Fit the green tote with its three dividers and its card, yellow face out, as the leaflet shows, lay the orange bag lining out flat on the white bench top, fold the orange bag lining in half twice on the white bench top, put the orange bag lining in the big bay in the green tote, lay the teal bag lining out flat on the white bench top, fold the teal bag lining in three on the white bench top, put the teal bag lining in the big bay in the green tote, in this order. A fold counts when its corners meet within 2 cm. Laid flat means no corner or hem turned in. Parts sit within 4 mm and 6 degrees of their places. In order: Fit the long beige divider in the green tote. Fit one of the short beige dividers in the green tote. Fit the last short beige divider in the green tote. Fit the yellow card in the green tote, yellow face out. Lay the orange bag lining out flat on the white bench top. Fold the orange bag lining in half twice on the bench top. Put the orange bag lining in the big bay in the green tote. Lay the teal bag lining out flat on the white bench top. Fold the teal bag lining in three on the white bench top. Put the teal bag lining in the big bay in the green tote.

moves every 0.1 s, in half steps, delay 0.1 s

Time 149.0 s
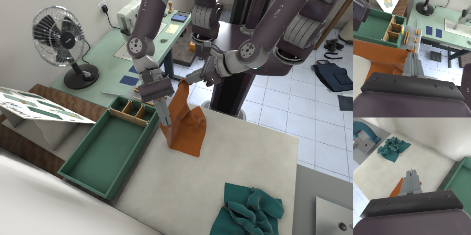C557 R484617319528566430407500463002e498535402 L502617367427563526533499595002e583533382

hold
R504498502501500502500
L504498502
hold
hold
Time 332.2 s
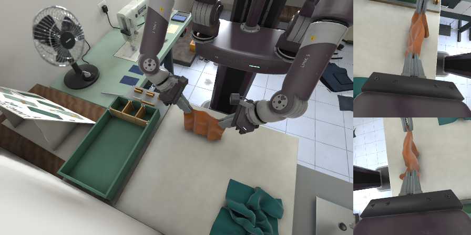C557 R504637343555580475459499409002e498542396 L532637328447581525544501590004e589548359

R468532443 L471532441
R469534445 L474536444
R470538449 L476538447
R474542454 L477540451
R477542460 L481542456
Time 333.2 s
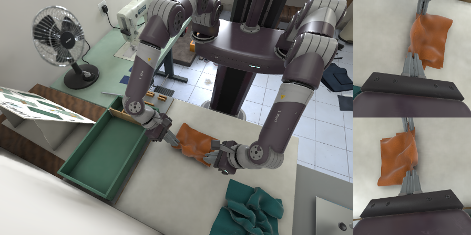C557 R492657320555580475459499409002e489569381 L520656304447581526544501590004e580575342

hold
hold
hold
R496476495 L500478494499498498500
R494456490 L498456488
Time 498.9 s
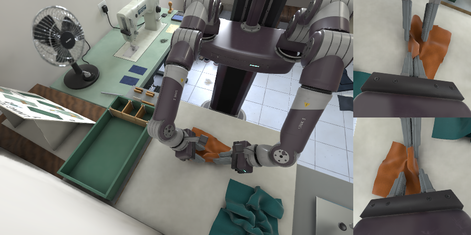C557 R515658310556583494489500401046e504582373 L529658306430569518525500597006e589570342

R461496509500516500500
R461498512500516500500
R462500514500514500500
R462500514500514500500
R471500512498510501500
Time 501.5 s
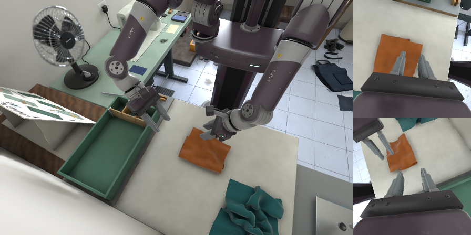C557 R482630327551577460438500422046e491555398 L517649333451585520538500592035e576551361

L493498519
hold
L504498499
R503498500
hold
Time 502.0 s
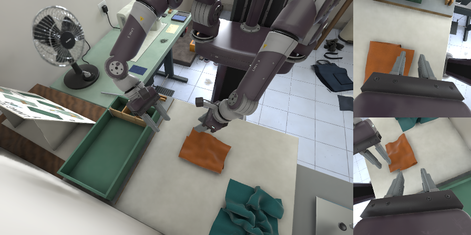C557 R482630327551576460438500422046e491555398 L515649338454587520541500591035e575550362

R503498500
hold
hold
R503498500
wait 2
R530502501503506503500 L540476492502498506500
R557506499504514505500 L580456480506494513500
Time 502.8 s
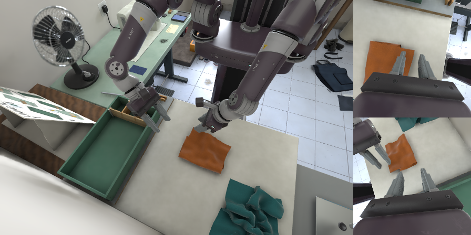C557 R483631327550577460436501423046e493554398 L518648337453586521540500592035e577549362

R574504501504516507500 L603450473507492518500
R574506501505516506500 L608456470507492515500
R571512498505516506500 L607466465506492513500
R570518493504516505500 L608474461506490513500
R572520492505516503500 L611478461506490513500
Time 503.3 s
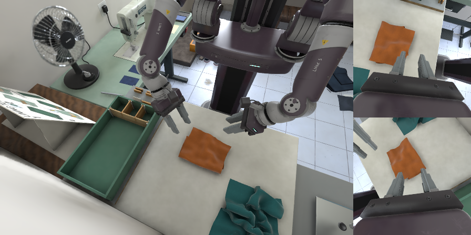C557 R502634325539581456425500433046e506547401 L545637328439577520533501595035e597542360

R576522491505514503497 L613476460505490512500
R579526488505514503500 L614476459505490512500
R578528487505514503500 L606478461505490512500
R578530487505514503500 L567488477
R578528487505514503497 L525496492501498502500
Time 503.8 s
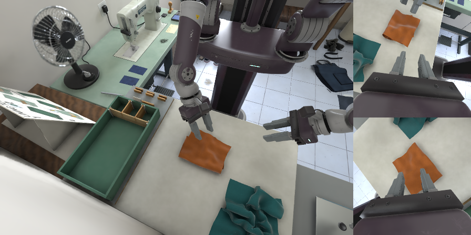C557 R522642322530585456417500444043e517547398 L571632318430569517524500597035e613543356

R576528488505514503500
R575528487504514505500
R578530487504514505500
R575528487505512503500
R546516493504508502500
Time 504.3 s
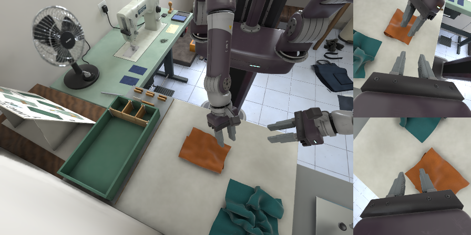C557 R543650318521588458411500455040e529549390 L572632318430570517524500597035e614543356

R516504497
hold
hold
hold
hold
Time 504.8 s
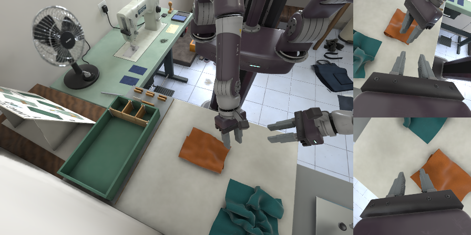C557 R545650317520588458410500456040e531549389 L572632318430570518524500597035e614543356

R497500503
hold
hold
hold
R500514506498496501496
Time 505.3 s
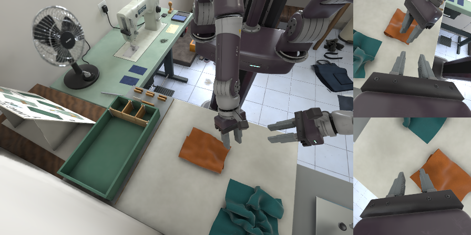C557 R544651317520588458410500456040e531549389 L572632318430569518524500597035e614543356

R501532507497492503493
R502540509495490504500
R502538509497490505500
R502528506
R500520503
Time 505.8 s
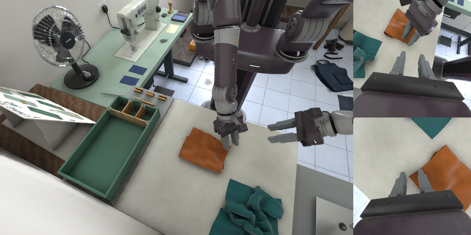C557 R545660318520588458414496450033e531557389 L572632318430570518524500597035e614543356

R498516501
R498516501
R500510503
hold
hold
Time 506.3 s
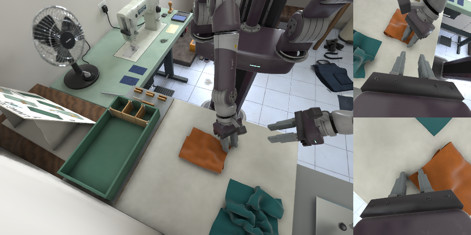C557 R545662318520588457414495450033e531559388 L572632318430569518524500597035e614543356

hold
R500504503502500499497
R498504504
R497504503500500500495
R497504503
R497504503500500500497
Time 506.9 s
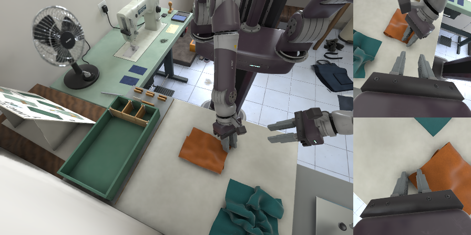C557 R545662318520588456414494450026e531559389 L572632318430569518524500597035e614543356

R496504501
R496504501500500500497
hold
R497504503503500497500
R497502503511500483500
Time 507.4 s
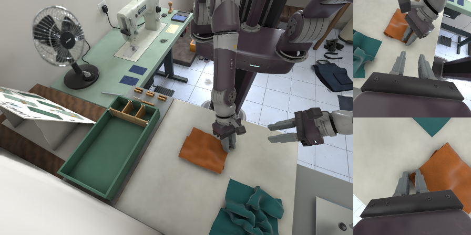C557 R544662317520588456414495450020e531560388 L572632318430569517524500597035e614543356

R496500501520500468496e466520481
R492500499526500457500 Le502498499
R492500499528500456500
R493502501517500470500
hold
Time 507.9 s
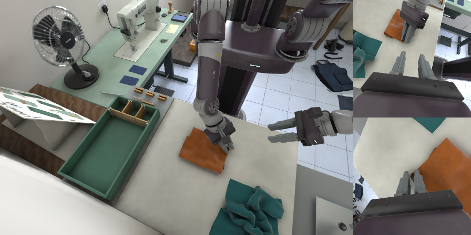C557 R542661317546584472417530452015e521564382 L572632318430569517524500597035e614543356

R500506506503500497500
hold
hold
R498508504493500514496
R498510504485500528492
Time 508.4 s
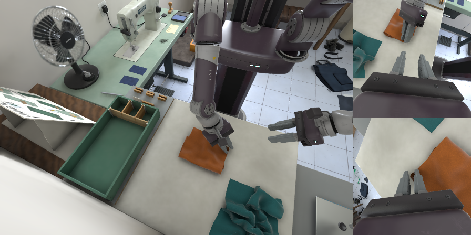C557 R542661316544585471417527452011e522564383 L572632318430570518524500597035e614543356

R497512503477500541500
R498508501474500543495
R498506501483500530500
R498504501
R497502503500500503500
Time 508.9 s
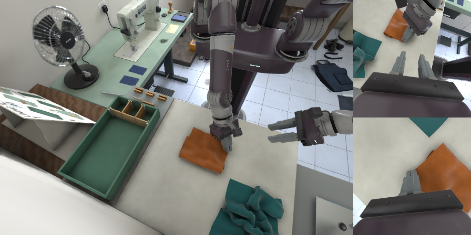C557 R542662316521588457414497450002e529560387 L572632318430569518524500597035e614543356

hold
hold
hold
R495478504502500499500 L494496502501500504500
R491450508503500495500 L487496500502502506500
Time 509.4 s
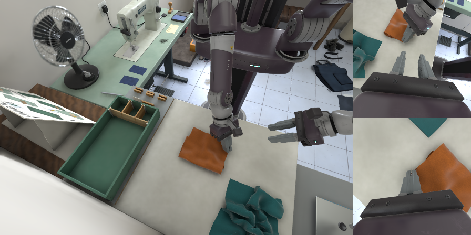C557 R542661317521588458414497450002e529559388 L571632318429569518524500597035e614543356

R482428510498494491500 L486496502502504509500
R473420515492488491500 L486496502503504510500
R463412518488484489500e467466554 L486496502503504510500
R458406522487480488500e465470555 L486494502502504509500e497510484
R458404522484478487500 L486496502502504509500e497508484
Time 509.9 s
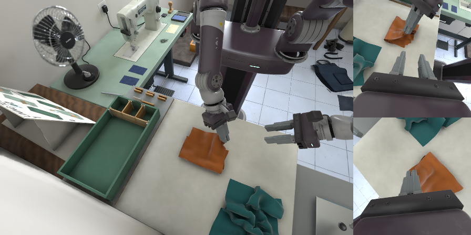C557 R534640320534582454419500441002e522549400 L568631317425562522528499596035e613546353

R460400518484478487500 L484494500502502509500
R463402518487480488500 L486498502503502510500
R463398518488482486500 L487494500503504510500
R467400520490482485500 L487496500502504509500
R470398517490482485500 L487496500502504509500
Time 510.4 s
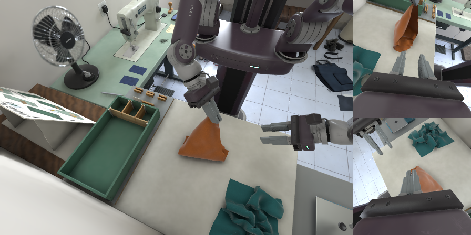C557 R525614324551571451430501428002e516541410 L564631317421555526531499595035e612549349

R470398517490482485500 L487496500502502509500
R470396517490482485500 L487496500503502510500
R470396517490482485500 L487496500503504510500
R470396517490482485500 L487496500502504509500
R469398519490482485500 L487496500502504509500
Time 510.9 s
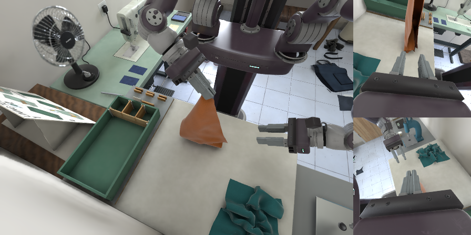C557 R517588328566559454442501419002e511536413 L561630316418548530534500594035e612553347

R469398519490484485500 L487494500503504510500
R469396519487484485500 L487496500503504510500
R473402518488484486500 L488496502502502509500
R483438514494488490500
R495476507 L498498501501500502500
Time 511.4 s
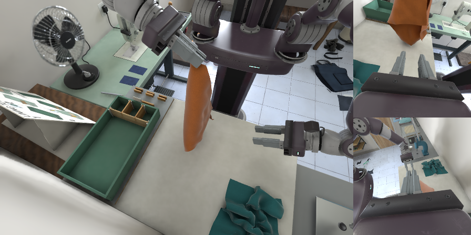C557 R510565332578548458453500412002e505534412 L558629316415541534537500593035e611556344

R500494503
L501498502
hold
R501498504
hold
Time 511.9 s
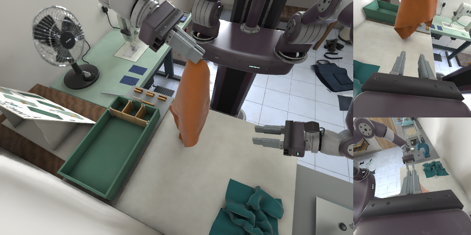C557 R510564332578547459453500412002e504534411 L558629316415541534537500593035e611556344

hold
hold
hold
hold
hold
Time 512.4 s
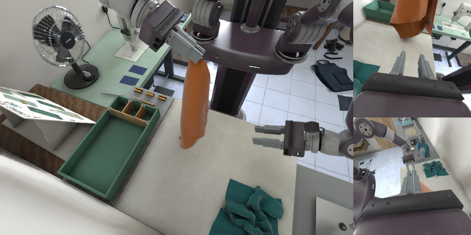C557 R510564332578547459453500412002e504534411 L558629316415541534537500593035e611556344

hold
hold
hold
hold
hold
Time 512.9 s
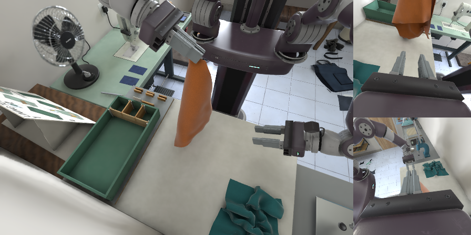C557 R510564332578547459453500412002e504534411 L558629316415541534537500593035e611556344

hold
hold
hold
hold
hold
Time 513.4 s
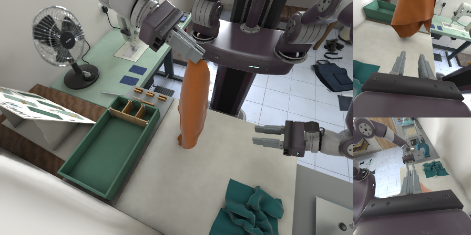C557 R510564332578547459453500412002e504534411 L558629316415541534537500593035e611556344

hold
hold
hold
hold
hold
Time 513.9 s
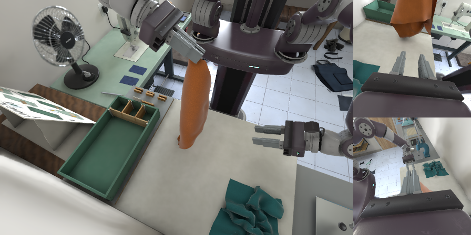C557 R510564332578547459453500412002e504534411 L558629316415541534537500593035e611556344

hold
hold
hold
hold
hold
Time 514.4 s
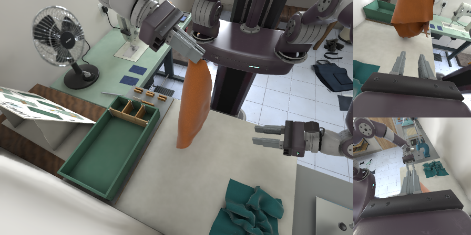C557 R510564332578547459453500412002e504534411 L558629316415541534537500593035e611556344

hold
hold
hold
hold
hold
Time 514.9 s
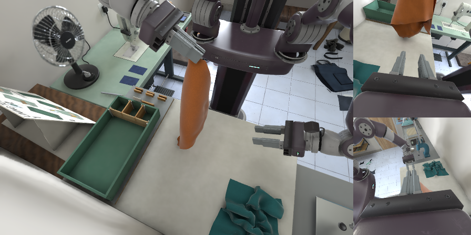C557 R510564332578547459453500412002e504534411 L558629316415541534537500593035e611556344

hold
hold
hold
hold
hold
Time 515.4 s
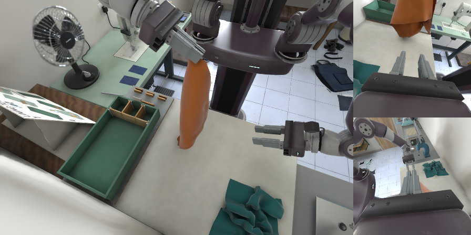C557 R510564332578547459453500412002e504534411 L558629316415541534537500593035e611556344

hold
hold
hold
hold
hold
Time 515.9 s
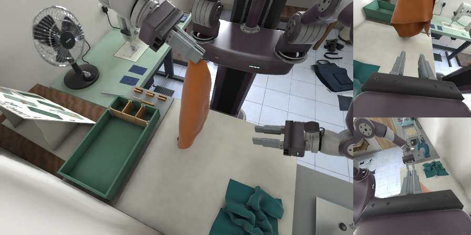C557 R510564332578547459453500412002e504534411 L558629316415541534537500593035e611556344

hold
hold
R503532500498504501500 L499500508500494503500
R504566499498506501500 L499504514500488503500
R506578498500508500500 L499504517501484504500
R506570495500512500500 L499504517501484504500
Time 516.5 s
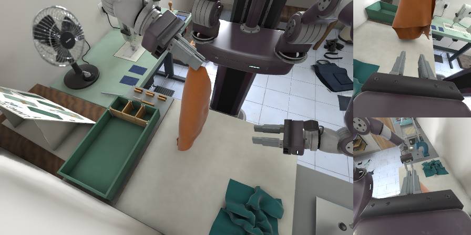C557 R511573331577546456451500413002e505536412 L558630318413540529532500595035e612555346

R505550491501522502500 L500504518501484504500
R504528486501532502500 L501504517500484503500
R503512485500540500500 L501504517498484504500
R501506486498544501500e536478540 L500506518501484504500
R500504484498544501500 L499506517501484504500
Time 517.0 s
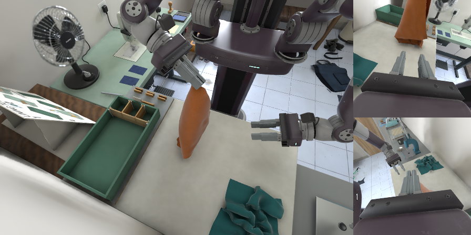C557 R512584327564546438430500428002e511534419 L557632321408536515517501599035e613553350

R500504482500544500500 L500504516501484504500
R500504482500544500500 L500504516501484504500
R500500482500544500500 L499504517501484504500
R499500483500544500500 L499506517500484503500
R498500486500540500500 L500504516500486503500
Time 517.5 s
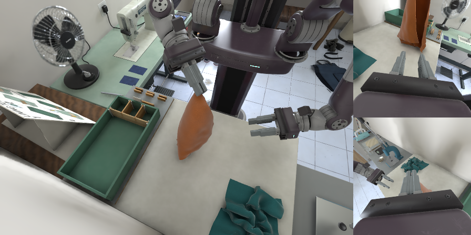C557 R512585322535546419408500460002e519530427 L557633325405532502502500600035e614552353

R499500493500526500500 L501502510500490503500
L501500504
R500498503500502500500
R500498503
hold
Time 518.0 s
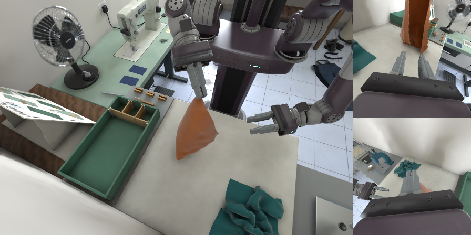C557 R511586321522547414403500475002e521528428 L557634327405531496496500600035e614552353

hold
hold
hold
R501498502500502500500
hold
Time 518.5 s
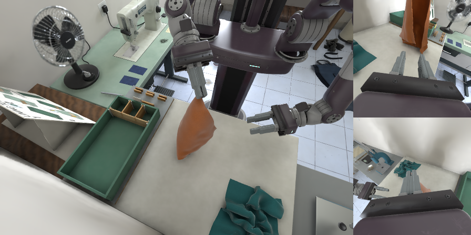C557 R511586320522547414403500475002e521528428 L557634327405531496496500600035e614552353

R500498503
hold
hold
hold
hold
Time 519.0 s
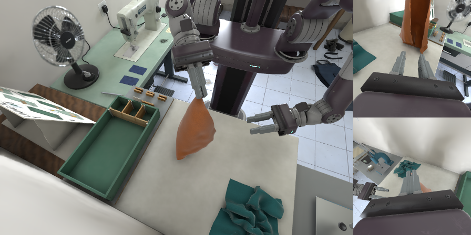C557 R511586320522547414403500476002e521528428 L557634327405531496496500600035e614552353

hold
hold
hold
hold
hold
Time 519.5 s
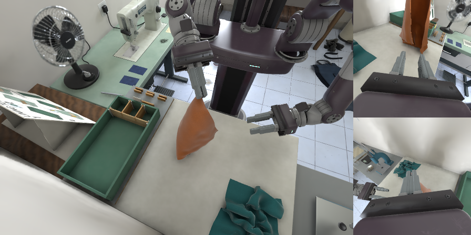C557 R511586320522547414403500476002e521528428 L557634327405531496496500600035e614552353

hold
hold
hold
hold
hold
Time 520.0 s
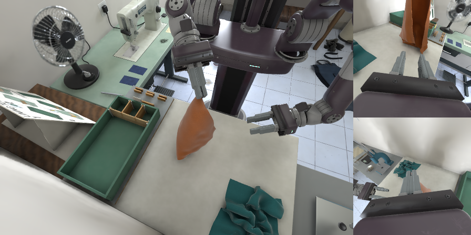C557 R511586320522547414403500476002e521528428 L557634327405531496496500600035e614552353

hold
hold
hold
hold
hold
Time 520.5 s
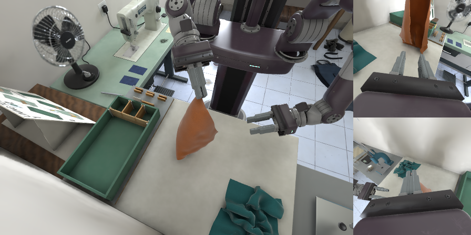C557 R511586320522547414403500476002e521528428 L557634327405531496496500600035e614552353

hold
hold
hold
hold
hold
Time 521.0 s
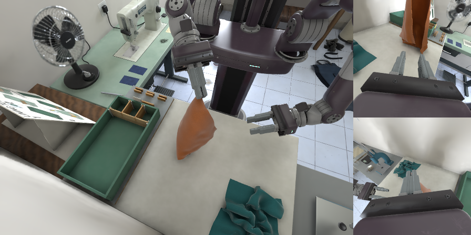C557 R511586320522547414403500476002e521528428 L557634327405531496496500600035e614552353

hold
hold
hold
hold
hold
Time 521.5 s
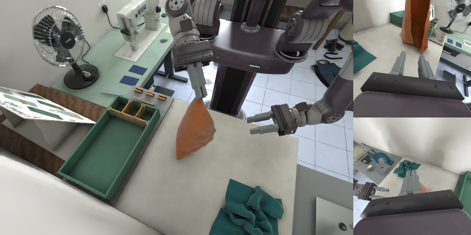C557 R511586320522547414403500476002e521528428 L557634327405531496496500600035e614552353

hold
hold
hold
hold
hold
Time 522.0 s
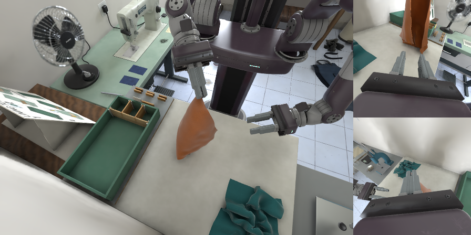C557 R511586320522547414403500476002e521528428 L557634327405531496496500600035e614552353

hold
hold
hold
hold
hold
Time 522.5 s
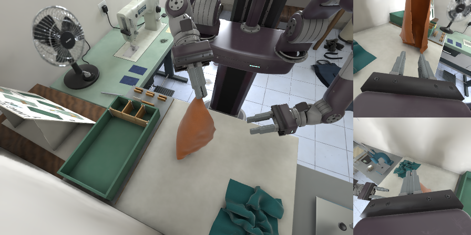C557 R511586320522547414403500476002e521528428 L557634327405531496496500600035e614552353

hold
hold
hold
hold
hold
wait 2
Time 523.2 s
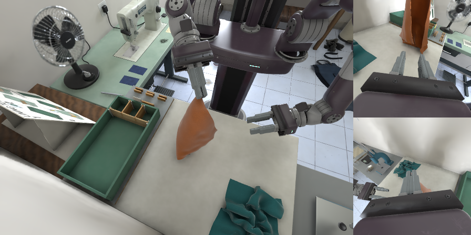C557 R511586320522547414403500476002e521528428 L557634327405531496496500600035e614552353

hold
hold
hold
hold
L471502503500490497504
L441506505500480494508
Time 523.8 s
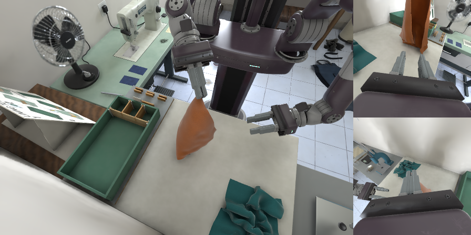C557 R511586320522547414403500476002e521528428 L557634326405531495495500600036e612552354

L427510507501476492500
L429510505501474492503
L433510504500476494500
L439512502500478494500
L449512498
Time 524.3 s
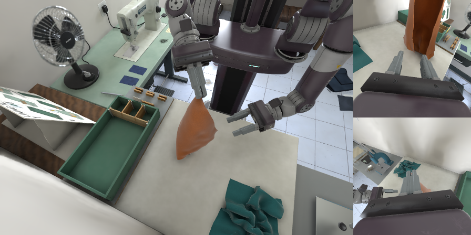C557 R511586320521547414403500476002e521528428 L539637327410537476475500597046e597551361

L459512495499494498500
L464512491
L465514490
L465514490
L467512491
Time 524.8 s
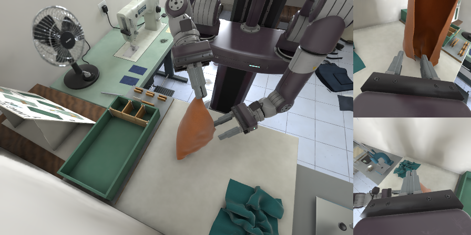C557 R511586320521547414403500476002e521528428 L528641325411538473470500596046e590555360

L479506497
hold
L501498502
hold
hold
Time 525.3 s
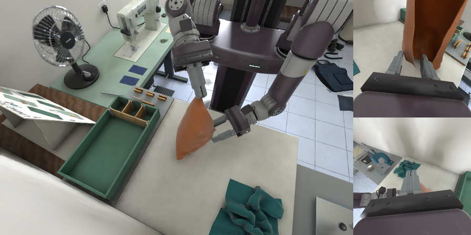C557 R511586321522547414403500476002e521528428 L524643324412538472470500595046e588556360

hold
hold
hold
hold
hold
hold
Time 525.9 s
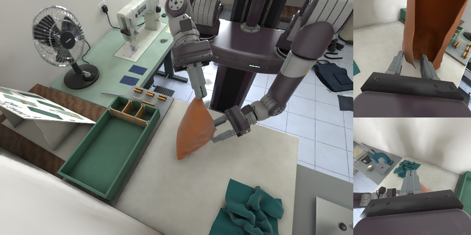C557 R511586321522547414403500476002e521528428 L524643324412538472470500595046e588556360

L501498502500500500488
L501498502500500503477
L501498502500500500500
L501498502500500500490
L500498503500500500488
